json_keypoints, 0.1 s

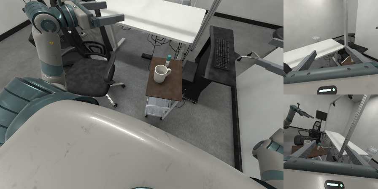R 651 -297 913, 33 94 -10, 94 -32 13, 128. L 534 379 974, 91 -37 -20, -38 -92 -2, 128. Camera 110 27 1204, 40 19 -90, 43 -90 0
{"right": {"points": [611.0, -409.3, 924.3, 581.6, -273.1, 902.9, 720.4, -320.5, 922.4]}, "left": {"points": [425.0, 423.7, 997.1, 505.5, 310.7, 972.2, 562.2, 447.3, 974.9]}}

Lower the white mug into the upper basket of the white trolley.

{}
